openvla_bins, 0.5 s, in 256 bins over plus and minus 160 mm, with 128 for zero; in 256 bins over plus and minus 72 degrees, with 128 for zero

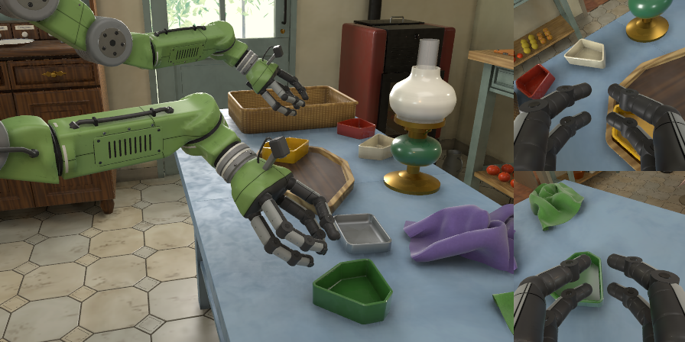R 84 101 656, 69 68 -25, -60 35 -72, 17, tips 18 -16 147, 18 17 147, -18 17 147, -18 -17 147. L 104 -173 1227, 78 60 15, -30 58 -76, 17, tips 18 16 147, 18 -17 147, -18 -17 147, -18 16 147. Base. Camera 444, -1 -93 -38

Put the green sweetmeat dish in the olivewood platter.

128 129 130 125 125 129 33 128 128 128 128 128 128 128 128 128 128 128 128 128 128 128 128 128 128 34 128 128 128 128 128 128 128 128 128 128 128 128 128 128 128
